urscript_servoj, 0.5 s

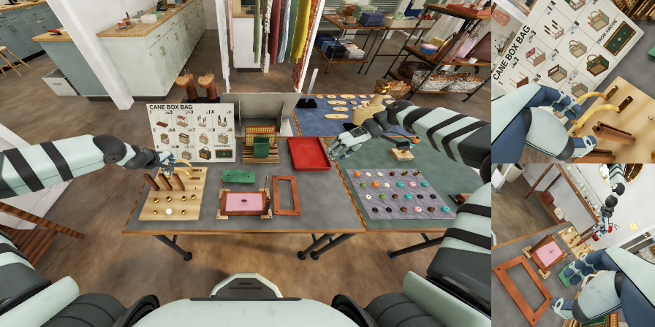R joints 127 43 19 65 -8 -84 -107, 515 -323 248, -3 17 -99, -14 98 17, 30, tips 13 18 104, 20 61 105, 5 61 106, -8 33 55. L joints 129 55 41 111 44 15 -41, 529 297 165, 0 0 -100, -100 -1 0, 34, tips 13 -16 104, 20 -63 105, 5 -63 105, -8 -34 55. Torso joints 742. Base. Head 0 50. Camera 132 0 678, 64 0 -77, 0 -100 0
servoj([2.2173, 0.7572, 0.3298, 1.1383, -0.1351, -1.4604, -1.8642]) # right
rq_move(161) # right
set_thumb([0.013, 0.018, 0.104]) # right
set_index([0.020, 0.061, 0.105]) # right
set_middle([0.005, 0.061, 0.106]) # right
set_ring([-0.008, 0.033, 0.055]) # right
servoj([2.2439, 0.9673, 0.7177, 1.9402, 0.7716, 0.2636, -0.7071]) # left
rq_move(149) # left
set_thumb([0.013, -0.016, 0.104]) # left
set_index([0.020, -0.063, 0.105]) # left
set_middle([0.005, -0.063, 0.105]) # left
set_ring([-0.008, -0.034, 0.055]) # left
set_torso([0.742])
set_base([0.000, 0.000, 0.0000])
set_head([-0.0010, 0.8789])

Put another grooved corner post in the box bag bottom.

rq_move(162) # right
set_thumb([0.013, 0.019, 0.104]) # right
set_ring([-0.008, 0.034, 0.055]) # right
servoj([2.1405, 0.9540, 0.6872, 1.9205, 0.6651, 0.3332, -0.7359]) # left
rq_move(162) # left
set_thumb([0.013, -0.020, 0.104]) # left
set_index([0.020, -0.061, 0.105]) # left
set_middle([0.005, -0.061, 0.105]) # left
set_base([0.000, 0.000, 0.0001])
set_head([0.0014, 0.8788])
